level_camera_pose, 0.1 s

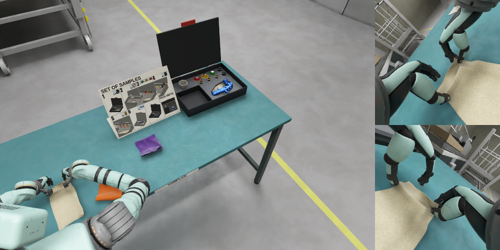R -604 1167 658, -24 96 -16, -74 -8 67, 0, tips 14 38 102, 19 46 105, 3 44 103. L -667 1144 604, 5 100 2, 26 1 -97, 44, tips 12 -11 104, 18 -68 105, 4 -68 105. Base. Camera 1180, 0 75 66, 100 0 0
R349792415476596484426492567000t500500500i500500500m500500500 L333786401505600502526501403044t500500500i500500500m500500500 B500500500

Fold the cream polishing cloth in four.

R349792415476596484426493567000t501511495i499490496m500497499 L334788401505600502526501403051t500504500i500496500m500496500
